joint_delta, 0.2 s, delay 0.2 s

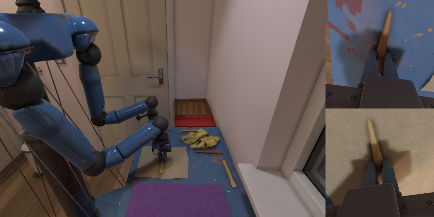R joints -36 12 94 0 -107 -53, 425 37 836, 0 0 -100, 100 -2 0, 13. L joints 10 -10 120 0 -110 -7, 357 265 833, -1 1 -100, 4 -100 -1, 13. Torso joints 686. Base. Camera 494 -612 1504, -7 87 -48, 100 6 -5

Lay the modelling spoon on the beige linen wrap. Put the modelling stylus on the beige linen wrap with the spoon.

R500500500500501500511 L500500500500500500496 B500500500
